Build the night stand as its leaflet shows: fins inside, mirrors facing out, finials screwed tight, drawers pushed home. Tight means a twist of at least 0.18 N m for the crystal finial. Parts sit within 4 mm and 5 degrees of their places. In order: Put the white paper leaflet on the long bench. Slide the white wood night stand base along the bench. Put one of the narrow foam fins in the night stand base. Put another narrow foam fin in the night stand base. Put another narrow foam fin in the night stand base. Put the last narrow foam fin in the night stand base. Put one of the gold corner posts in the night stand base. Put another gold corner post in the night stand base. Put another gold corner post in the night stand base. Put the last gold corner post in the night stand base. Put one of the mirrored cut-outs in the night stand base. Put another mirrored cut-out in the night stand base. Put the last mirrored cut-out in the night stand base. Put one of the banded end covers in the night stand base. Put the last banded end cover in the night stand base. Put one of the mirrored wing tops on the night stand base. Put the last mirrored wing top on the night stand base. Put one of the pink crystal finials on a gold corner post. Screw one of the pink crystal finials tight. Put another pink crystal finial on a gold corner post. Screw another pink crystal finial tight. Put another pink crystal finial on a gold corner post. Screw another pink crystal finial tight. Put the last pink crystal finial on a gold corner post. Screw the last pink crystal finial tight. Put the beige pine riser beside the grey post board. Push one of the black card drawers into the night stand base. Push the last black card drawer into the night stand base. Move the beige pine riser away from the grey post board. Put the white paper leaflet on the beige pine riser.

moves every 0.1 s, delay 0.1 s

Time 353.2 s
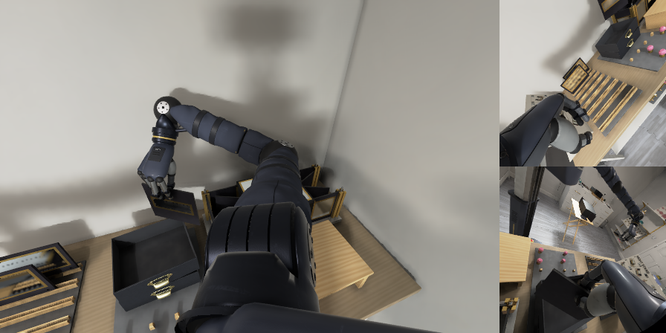C537 R447607364498600500465499406001t515537624i524553626m506553625r490542556l478541551e521583361 L344622220496600501508501400017t515469624i524437625m507437625r490460566l478461559e408567149 E419537

R539485520501537501500e542519480
R543487522501539501500e546512477
R545488524501539500500e543512474
R546490524502539500500e535516473
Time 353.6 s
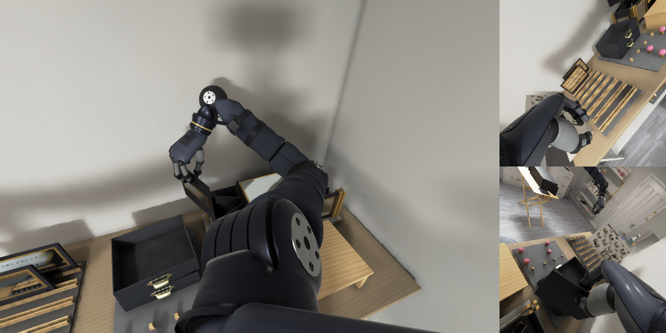C537 R465601374497600502420499439001t515537624i524553626m506553625r490542556l478541551e539591351 L344622220496600501508501400017t515469624i524437625m507437625r490460566l478461559e408567149 E419537

R546492525502539500500e529518472
R547494525502539500500e525515473
R547495525502539500500
R548496525502539500500
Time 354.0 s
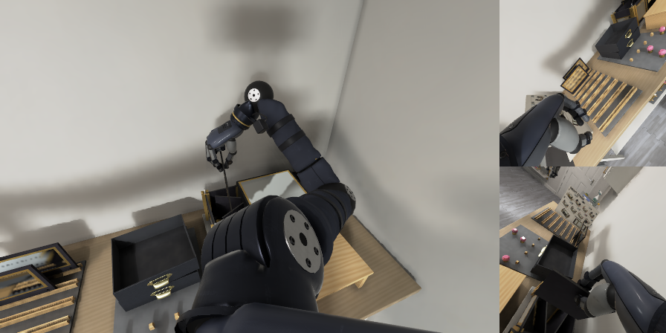C537 R485598385499600506400500494001t515537624i524553626m506553625r490542556l478541551e551597340 L344622220496600501508501400017t515469624i524437625m507437625r490460566l478461559e408567149 E419537

R548497526501539499500
R547498526501539499500
R547498527502539499500
R547499527502538498500
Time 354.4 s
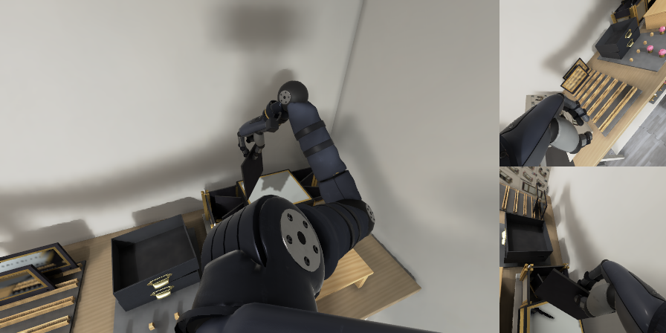C537 R507597396503600506414500550001t515537624i524553626m506553625r490542556l478541551e557599331 L344622220496600501508501400017t515469624i524437625m507437625r490460566l478461559e408567149 E419537

R547500527502538498500e504503492
R547501526501539498500t500507498i499496498e502502495
R547501527501540498500
R547502528501539498500
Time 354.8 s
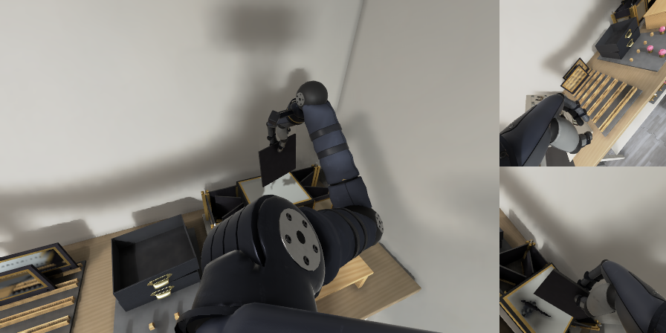C537 R528597407509600504456500590001t515537624i524552625m506553625r490542556l478541551e559600329 L344622220496600501508501400017t515469624i524437625m507437625r490460566l478461559e408567149 E419537

R547503527501539498500
R546503527500539497500
R546504527500539497500
R545505527500539497500
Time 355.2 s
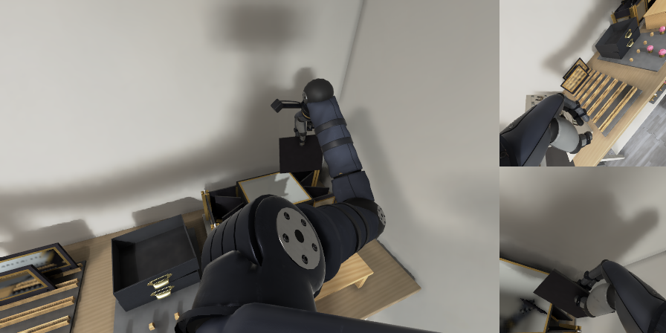C537 R549598418512599498513500599001t515537624i524552625m506553625r490542556l478541551e559596332 L344622220496600501508501400017t515469624i524437625m507437625r490460566l478461559e408567149 E419537

R545507527499539497500
R544508527499539497500e482486528
R542510525499539497500e477485531
R536511523499536498500
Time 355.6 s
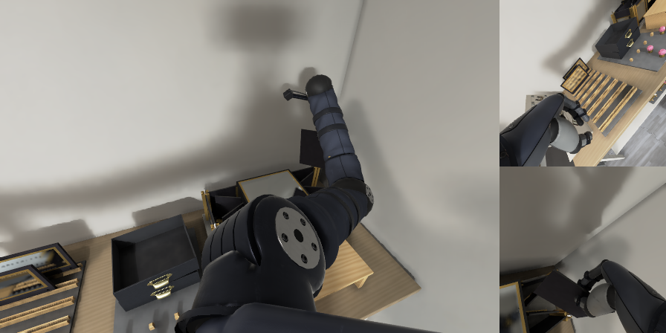C537 R569601428510599490566501575001t515537624i524552625m506553625r490542556l478541551e553589343 L344622220496600501508501400017t515469624i524437625m507437625r490460566l478461559e408567149 E419537

R532511521499534498500e473475531
R525518516499529498500e472478528
R516527510499524498500
R508530506499516498500
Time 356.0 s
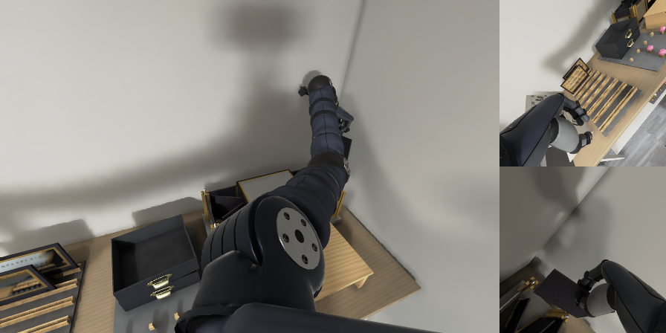C537 R579608434506599485590501544001t515537624i524552625m506553625r490542556l478541551e545581352 L344622220495600501508501400017t515469624i524437625m507437625r490460566l478461559e408567149 E419537

R501526503
R499517501
R499508500
hold
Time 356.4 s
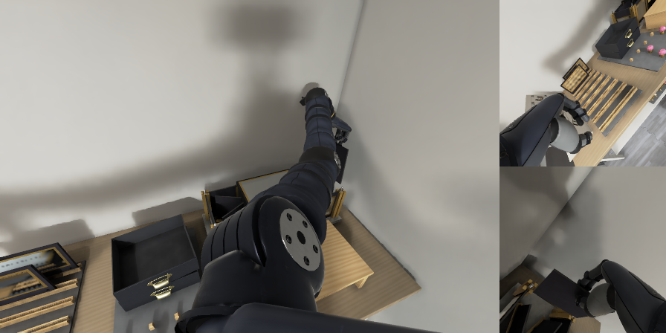C537 R581617435506598483594500535001t515537624i524552625m506553625r490542556l478541551e540580355 L344622220496600501508501400017t515469624i524437625m507437625r490460566l478461559e408567149 E419537

hold
hold
hold
R500502500500500499500
R500504500500501498500i499497499m499495497
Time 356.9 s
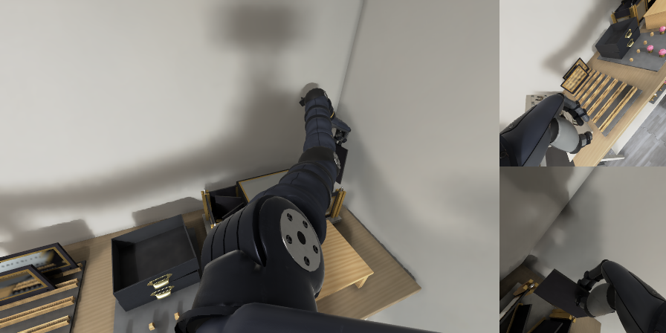C537 R581617436507598484594499535001t515537624i524552625m506553625r490542556l478541551e540580355 L344622220496600501508501400017t515469624i524437625m507437625r490460566l478461559e408567149 E419537

R501505500500501498500
R500505500500500497500
R500505500500500497500
R500504501500501498500
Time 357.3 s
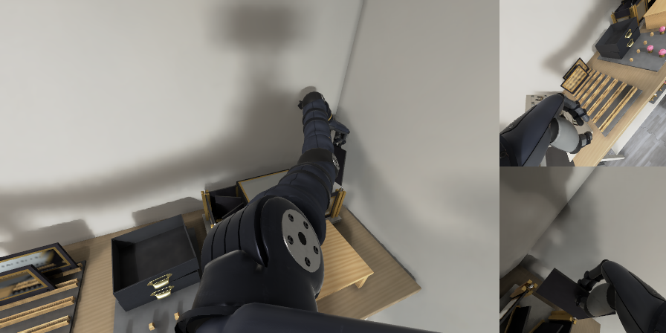C537 R581620436511598483594496534001t515537624i524553625m506552625r490542556l478541551e539581355 L344622220496600501508501400017t515469624i524437625m507437625r490460566l478461559e408567149 E419537

R500503503
R499501504501500500500
R500502499504500501500
R502505493507500502500
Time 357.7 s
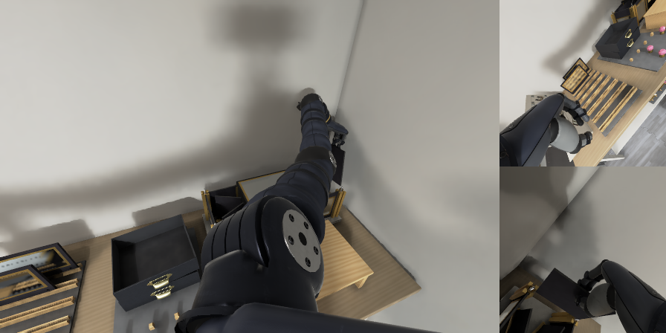C537 R581621437511598486594495533001t515537624i524553625m506552625r490542556l478541551e539582355 L344622220496600501508501400017t515469624i524437625m507437625r490460566l478461559e408567149 E419537

R504506490508500503500
R504505490508500503500
R503506493506500503500
R501507495504500502500
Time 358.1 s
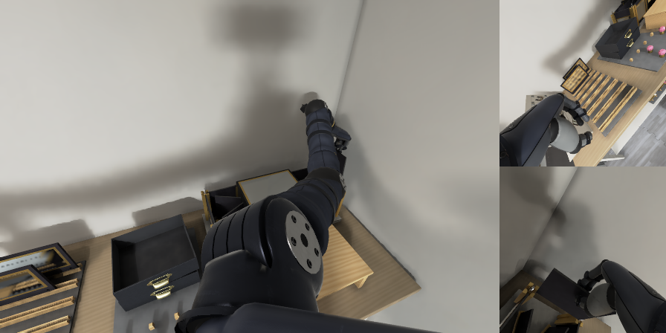C537 R582623434507600497594495533001t515537624i524553625m506552625r490542556l478541551e544592348 L344622220496600501508501400017t515469624i524437625m507437625r490460566l478461559e408567149 E419537

R501508496502500501500
R502509495501500501500
R502506497
Rt500508498m500497499
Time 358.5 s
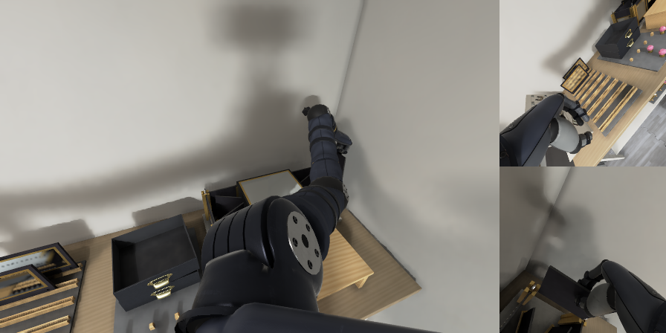C537 R582626432505600499594495533001t515537624i524553625m506552625r490542556l478541551e545594346 L344622220496600501508501400017t515469624i524437625m507437625r490460566l478461559e408567149 E419537

hold
hold
R500494500
R501487500
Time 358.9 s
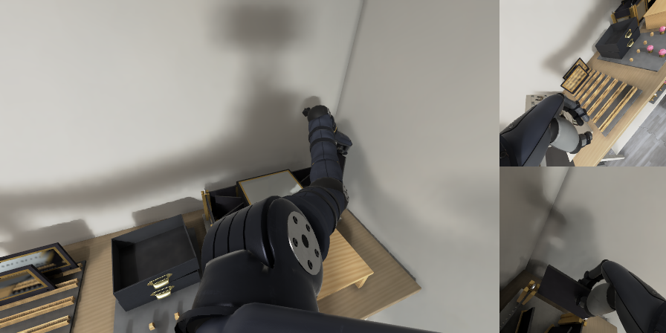C537 R582625432505600499594495533000t515537624i524553625m506552625r490542556l478541551e546595345 L344622220496600501508501400017t515469624i524437625m507437625r490460566l478461559e408567149 E419537

R500483501
R499483502500499500500
R498486503499499500500
R497488504499498500500
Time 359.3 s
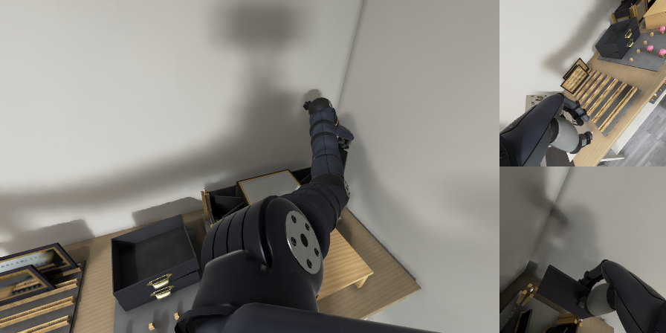C537 R582619433505600499594496534001t515537624i524553625m506553625r490542556l478541551e546592347 L344622220496600501508501400017t515469624i524437625m507437625r490460566l478461559e408567149 E419537

R496490505499497500500
R496491505499497500500
R497494504499498500500
R498499503499499500500
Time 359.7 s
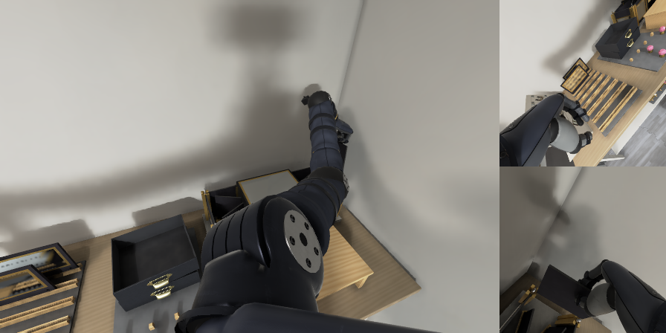C537 R580615435505600497593496537001t515537624i524553625m506553625r490542556l478541551e545589349 L344622220496600501508501400017t515469624i524437625m507437625r490460566l478461559e408567149 E419537

R499505501
R499508501
R500506500
hold
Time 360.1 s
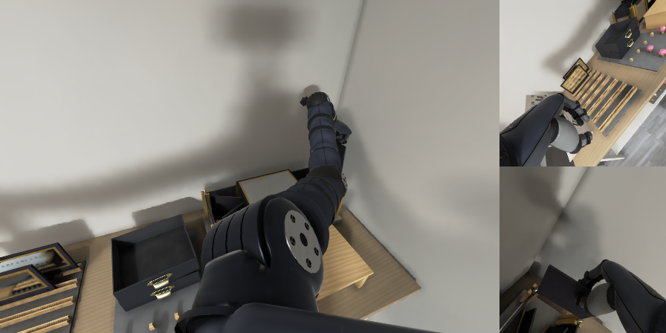C537 R580617435505600497593496538001t515537624i524553625m506553625r490542556l478541551e544589349 L344622220496600501508501400017t515469624i524437625m507437625r490460566l478461559e408567149 E419537

Rt499508498m500496498
hold
hold
hold
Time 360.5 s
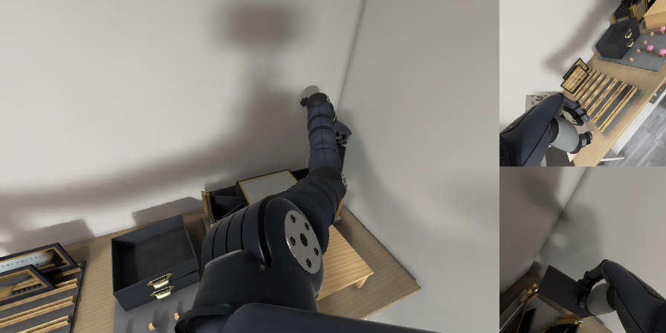C537 R580617435505600497593496538001t515537625i524553625m506553625r490542556l478541551e544589349 L344622220496600501508501400017t515469624i524437625m507437625r490460566l478461559e408567149 E419537

R500496500
R500492500
R500489499498501499500
R499490499497502497500
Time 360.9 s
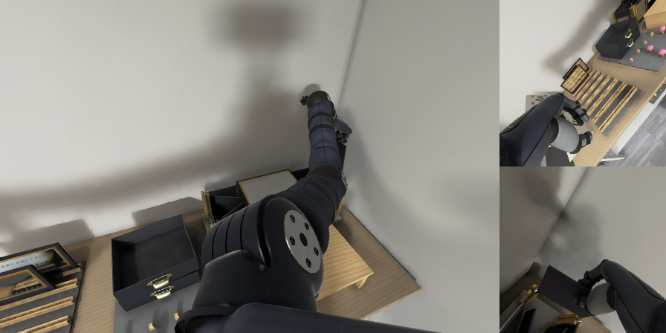C537 R580615435506600495593496537001t515537625i524553625m506553625r490542556l478541551e544588350 L344622220496600501508501400017t515469624i524437625m507437625r490460566l478461559e408567149 E419537

R498495499496502496500
R498501498496503497500
R499505499497502498500
R500508500
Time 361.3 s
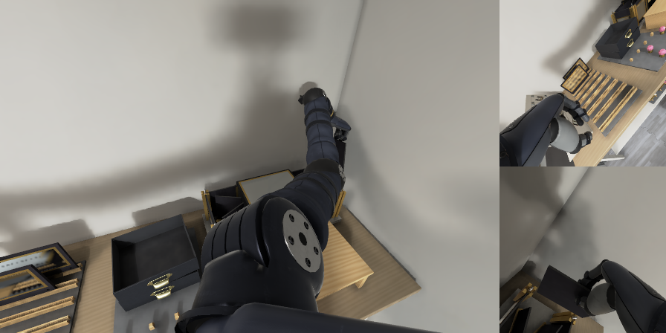C537 R580614434510599490594494534001t515537625i524553625m506553625r490542556l478541551e543586352 L344622220496600501508501400017t515469624i524437625m507437625r490460566l478461559e408567149 E419537

hold
hold
R500500499
hold
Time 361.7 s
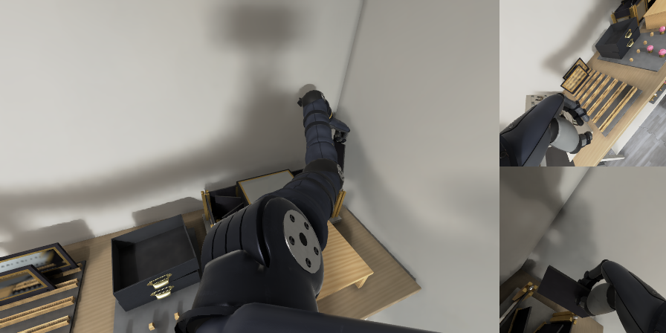C537 R580616434510599490594494534001t515537625i524553625m506553625r490542556l478541551e542586352 L344622220496600501508501400017t515469624i524437625m507437625r490460566l478461559e408567149 E419537

R500500500
hold
R500502500
R500504499
R500505499501500501500
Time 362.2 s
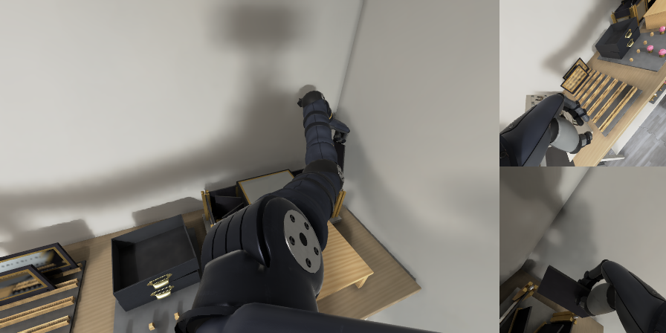C537 R580617434510599490594494534001t515537625i524553625m506553625r490542556l478541551e543587351 L344622220496600501508501400017t515469624i524437625m507437625r490460566l478461559e408567149 E419537

R499504500
R499504501
R499504502
R499503502502500501500
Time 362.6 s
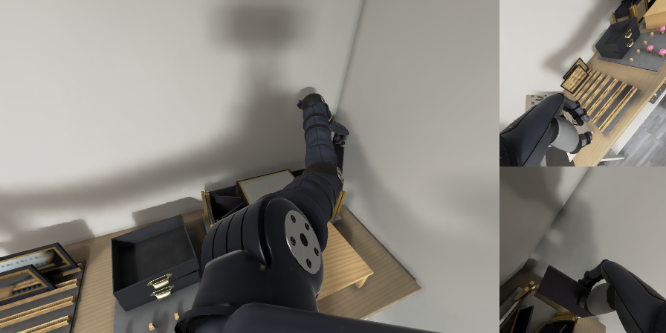C537 R579619435509599491594495534001t515537625i524553625m506553625r490542556l478541551e542587351 L344622220496600501508501400017t515469624i524437625m507437625r490460566l478461559e408567149 E419537

R500502500503500501500
R502503496505500502500
R503503493506500502500
R502502494504500502500
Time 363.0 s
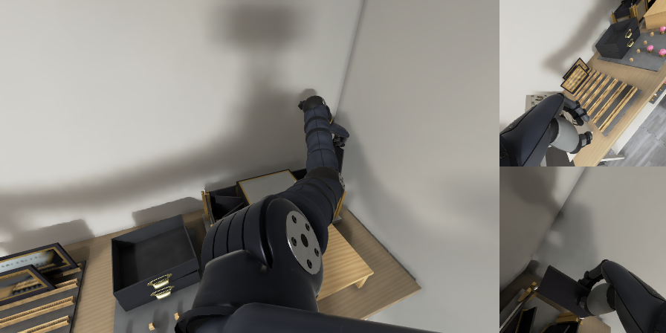C537 R580620434507600497594494534001t515537625i524553625m506553625r490542556l478541551e544592348 L344622220496600501508501400017t515469624i524437625m507437625r490460566l478461559e408567149 E419537

hold
hold
hold
R501501497503500500500
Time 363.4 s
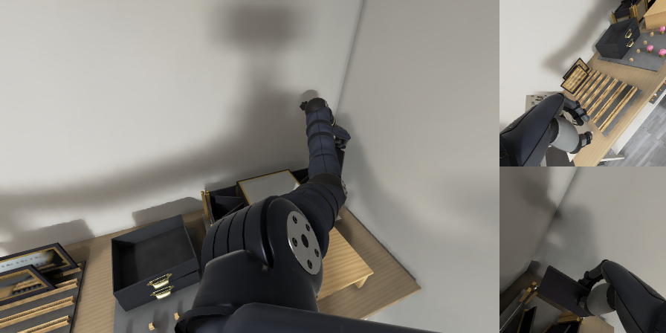C537 R580620433506600498594495534001t515537625i524553625m506553625r490542556l478541551e544593347 L344622220496600501508501400017t515469624i524437625m507437625r490460566l478461559e408567149 E419537

R502502493505500501500
R503505493505500502500
R502506495504500502500
R501508495503500501500
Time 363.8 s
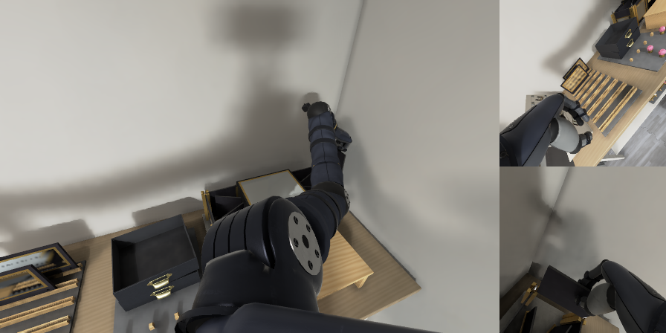C537 R580622431504600505594495533001t515537625i524553625m506553625r490542556l478541551e546598343 L344622220496600501508501400017t515469624i524437625m507437625r490460566l478461559e408567149 E419537

R501508496502500501500
hold
R500502500501500500500
hold
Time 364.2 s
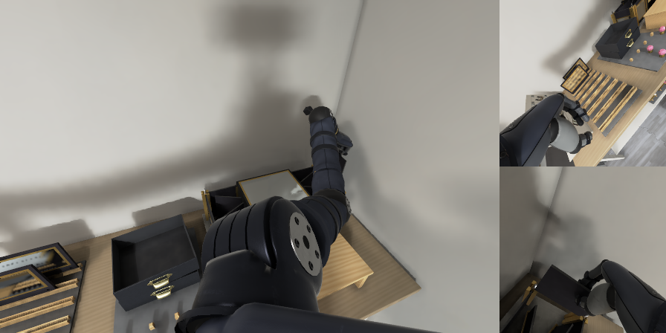C537 R581624430503600508594494533001t514537624i524553625m506553625r490542556l478541551e546600341 L344622220496600501508501400017t515469624i524437625m507437625r490460566l478461559e408567149 E419537

hold
R500495501
R500488501
R500483501
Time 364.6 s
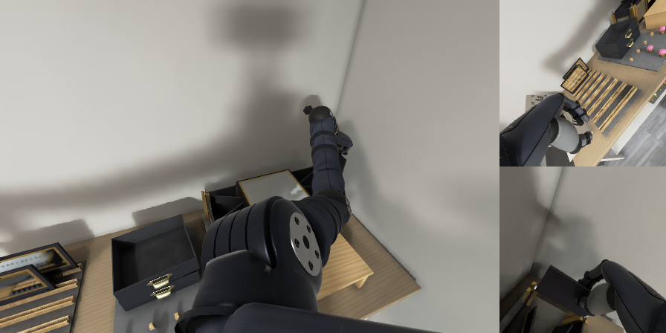C537 R581623430503600508594494533001t514537624i524553625m506553625r490542556l478541551e546600341 L344622220496600501508501400017t515469624i524437625m507437625r490460566l478461559e408567149 E419537

R500482500498500499500e504489505
R499484502495500498500
R497487505492499497500t500509497i499497499m500496498
R497489507490499496500
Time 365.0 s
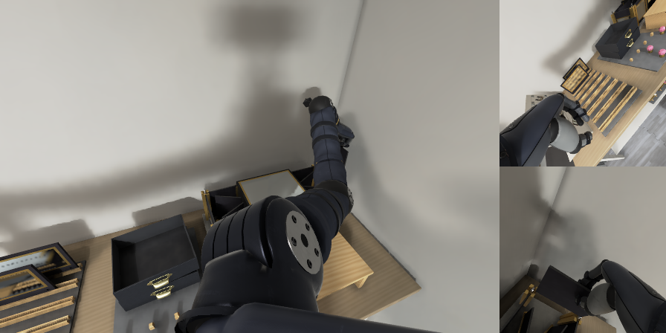C537 R580615431506600502594494534001t514537624i524553625m506553625r490542556l478541551e547593345 L344622220496600501508501400017t515469624i524437625m507437625r490460566l478461559e408567149 E419537

R497490507490500496500
R497494506492500497500
R498498503494500498500
R500504501
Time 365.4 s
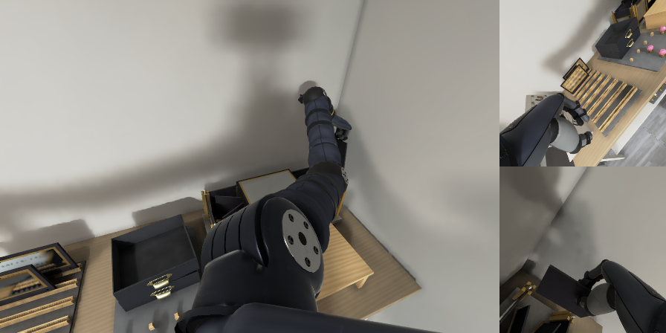C537 R579612433510599489593494535001t514538624i524553626m506553625r490542556l478541551e544586351 L344622220496600501508501400017t515469624i524437625m507437625r490460566l478461559e408567149 E419537

R500508500499500499500
R500507500
hold
hold
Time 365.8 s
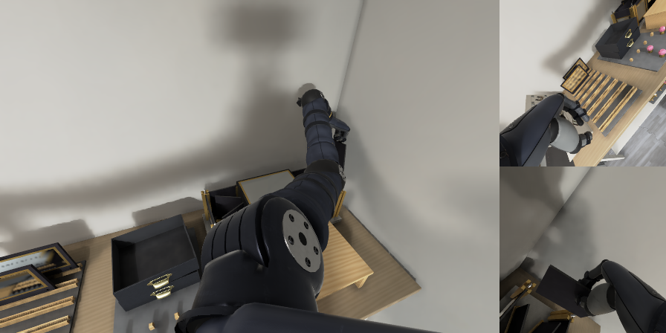C537 R579615433511599488593494535001t514538624i524553626m506553625r490542556l478541551e543586351 L344622220496600501508501400017t515469624i524437625m507437625r490460566l478461559e408567149 E419537

hold
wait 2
R500499499
hold
hold
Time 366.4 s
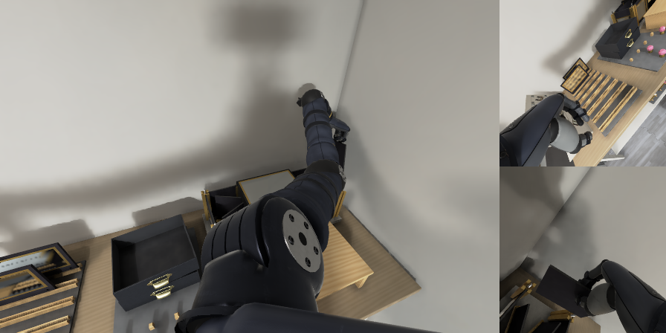C537 R579615433511599488593494535001t514538624i524553626m506553625r490542556l478541551e543586351 L344622220496600501508501400017t515469624i524437625m507437625r490460566l478461559e408567149 E419537

hold
R501502500501500500500
R501504499502500501500
R500505499502500501500
R500505499503499500500
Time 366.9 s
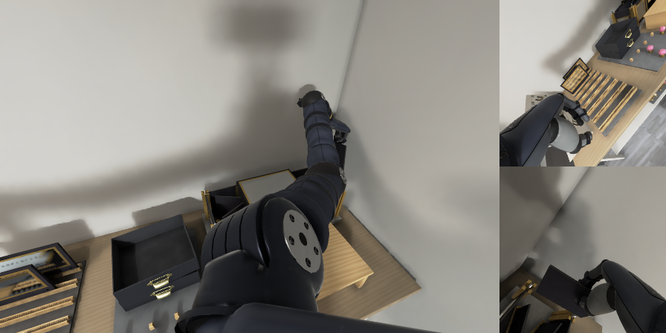C537 R579616433510599490593494535001t514538624i524553626m506553625r490542556l478541551e544588350 L344622220496600501508501400017t515469624i524437625m507437625r490460566l478461559e408567149 E419537

R501505499503499500500
R501504499502500500500
R500503501
R499503503502500500500
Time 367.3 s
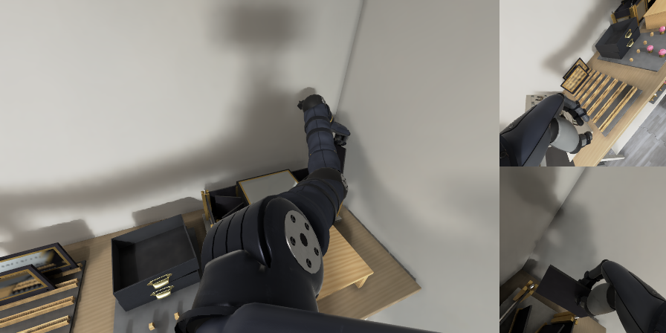C537 R580618433511599493593493535001t514538624i524553626m506553625r490542556l478541551e545590349 L344622220496600501508501400017t515469624i524437625m507437625r490460566l478461559e408567149 E419537

R499503502503500501500t501508497
R500503499503500501500
R501502496505500502500
R503503493506500502500
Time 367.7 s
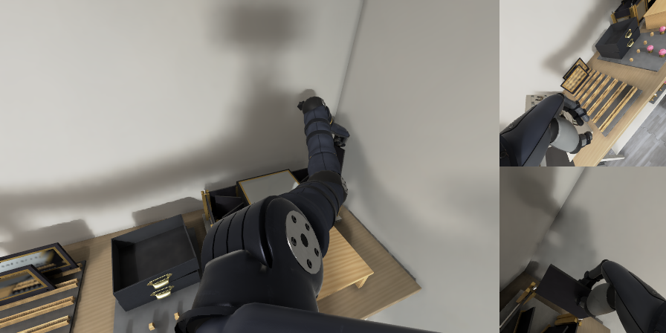C537 R579619433509600499593492535001t515537624i524553626m506553625r490542556l478541551e545593346 L344622220496600501508501400017t515469624i524437625m507437625r490460566l478461559e408567149 E419537

R502502494504500502500
hold
R500500500
hold
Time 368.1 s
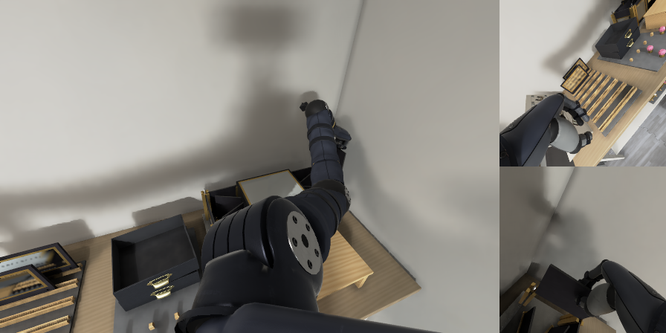C537 R580620432507600502593493535001t515537624i524553626m506553625r490542556l478541551e546596344 L344622220496600501508501400017t515469624i524437625m507437625r490460566l478461559e408567149 E419537

hold
hold
R501501498502499499500
R501502497504498498500
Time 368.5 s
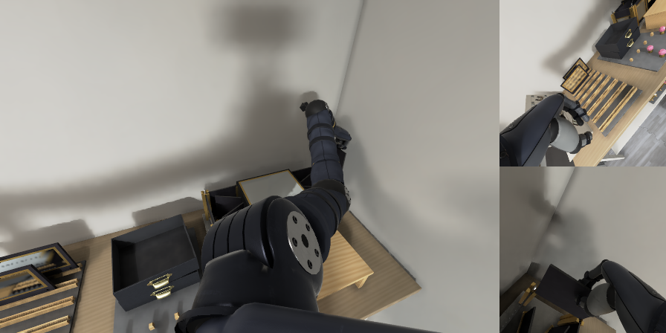C537 R580620432508600503593492535001t515537624i524553626m506553625r490542556l478541551e546596344 L344622220496600501508501400017t515469624i524437625m507437625r490460566l478461559e408567149 E419537

R501504495504499499500
R501505494504500500500
R501506495504500501500
R501507496503500501500
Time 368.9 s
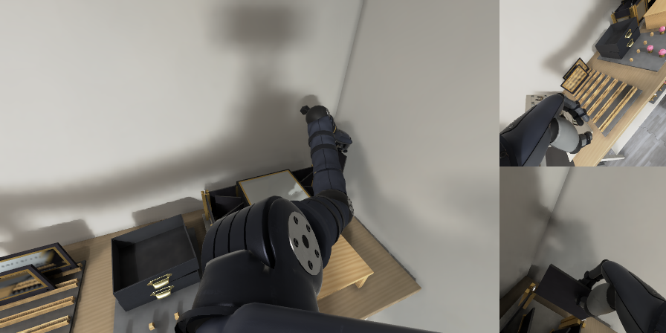C537 R580622430508599509593489535001t515537624i524553626m506553625r490542556l478541551e548601339 L344622220496600501508501400017t515469624i524437625m507437625r490460566l478461559e408567149 E419537

R501507497502500501500
R501507497502500501500
hold
R502506498
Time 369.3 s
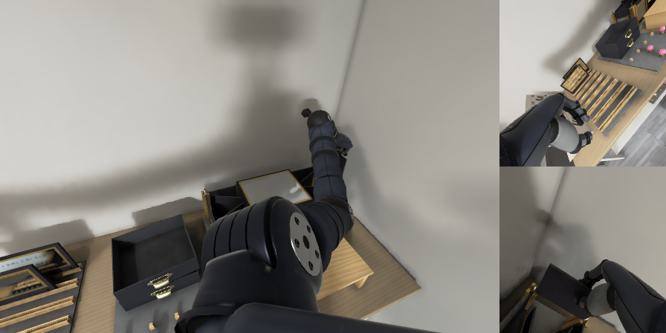C537 R580623430507599513593488535000t515538624i524553626m506553625r490542556l478541551e548603338 L344622220496600501508501400017t515469624i524437625m507437625r490460566l478461559e408567150 E419537

hold
hold
R501499499
R501492500
R500486501
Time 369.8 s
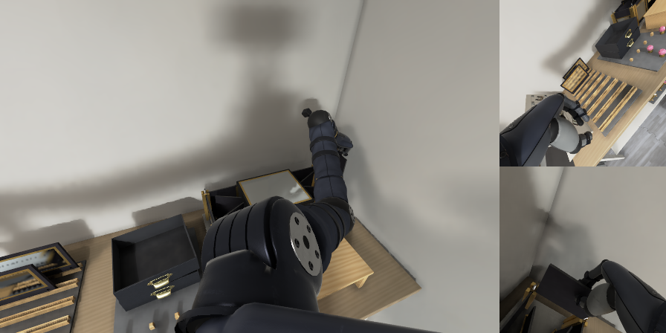C537 R581623429507599512593489535001t515538624i524553626m506553625r490543556l478541551e548603337 L344622220496600501508501400017t515469624i524437625m507437625r490460566l478461559e408567149 E419537

R499482501499500499500e504490504
R498483503497500499500
R498486505494500498500
R498489506492500498500
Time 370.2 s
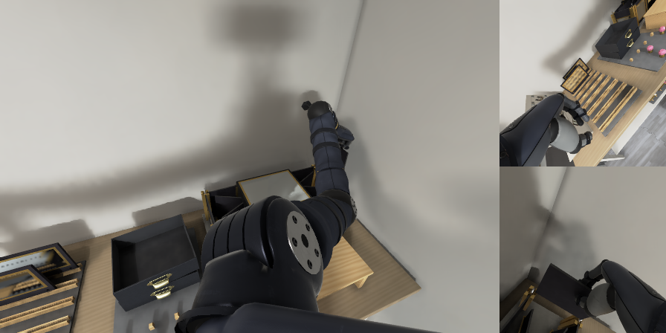C537 R580616430509599508593489536001t515538624i524553626m506553625r490543556l478541551e549597341 L344622220496600501508501400017t515469624i524437625m507437625r490460566l478461559e408567149 E419537

R498490506492500498500
R499494505494500498500
R499499503495500499500
R500504502
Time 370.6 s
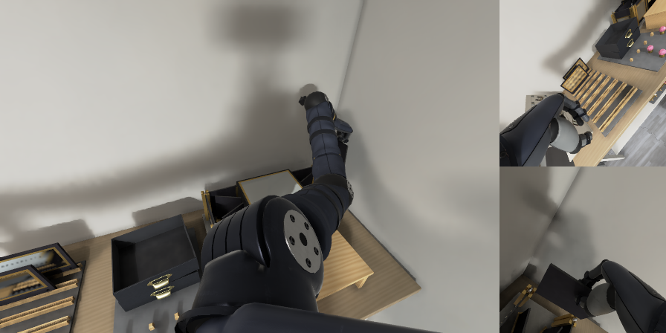C537 R579613432511599498593491537001t515538624i524553626m506553625r490543556l478541551e547591346 L344622220496600501508501400017t515469624i524437625m507437625r490460566l478461559e408567149 E419537

R500508501
R500507500
hold
hold
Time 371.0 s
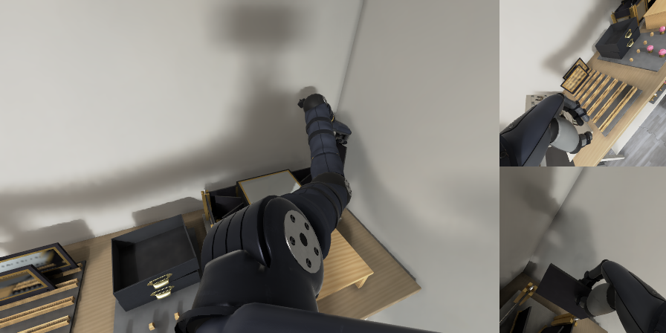C537 R579616432511599497593491537001t515538624i524553626m506553625r490543556l478541551e546592346 L344622220496600501508501400017t515469624i524437625m507437625r490460566l478461559e408567149 E419537

hold
R500502500500499499500
R500504500
R500505500
R499505501499500499500t499508498r500501500
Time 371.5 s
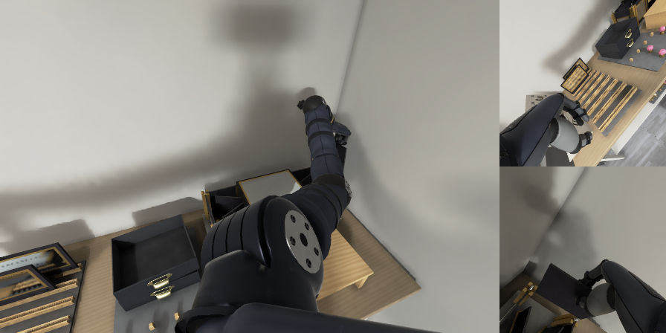C537 R579617432512599497592490538001t515538624i524553626m506553625r490543556l478541551e546593346 L344622220496600501508501400017t515469624i524437625m507437625r490460566l478461559e408567149 E419537

R499505502
R499504502
R499503502501500501500
R500502501503500501500
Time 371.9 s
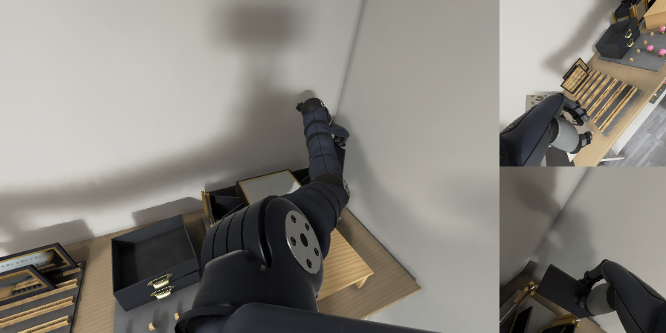C537 R579619433512599497592490538001t515538624i524553626m506553625r490543556l478541551e546593346 L344622220496600501508501400017t515469624i524437625m507437625r490460566l478461559e408567149 E419537

R502503497505500502500
R503504493506500502500
R502502494505500502500
hold
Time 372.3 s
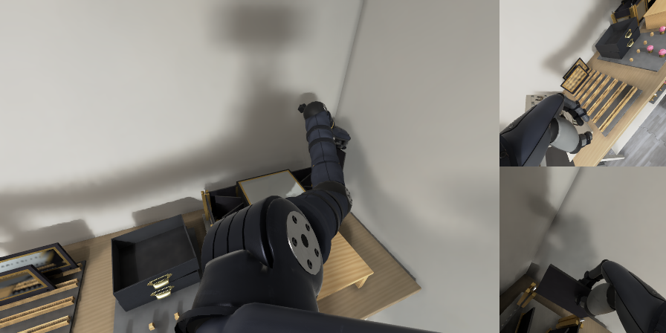C537 R580620432510599504592489537001t515538624i524553626m506553625r490543556l478541551e547597342 L344622220496600501508501400017t515469624i524437625m507437625r490460566l478461559e408567149 E419537

R500500499500500500500
hold
hold
R500500500
